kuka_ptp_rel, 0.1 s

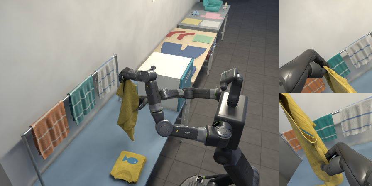R joints 70 13 -60 91 -155 57 -74, 600 112 378, 29 81 -50, 95 -27 12, 6, tips 15 33 124, 21 53 126, 4 55 126, -13 53 122, -28 57 109. L joints 98 21 -38 71 42 -77 25, 656 160 634, 56 -16 -82, -82 9 -57, 0, tips 12 -45 123, 22 -50 126, 4 -53 127, -13 -47 122, -28 -49 109. Torso joints 338. Base. Camera 24 1291 1439, 34 -74 -58, -91 -41 -2

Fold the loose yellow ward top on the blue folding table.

R: GRIP(0.0)
R: SET_thumb({thumb_x 0.0, thumb_y 1.4, thumb_z 0.0})
R: SET_middle({middle_x 0.0, middle_y -2.1, middle_z 0.0})
R: SET_ring({ring_x 0.0, ring_y -1.1, ring_z 0.0})
R: SET_little({little_x -0.1, little_y -1.6, little_z 0.0})
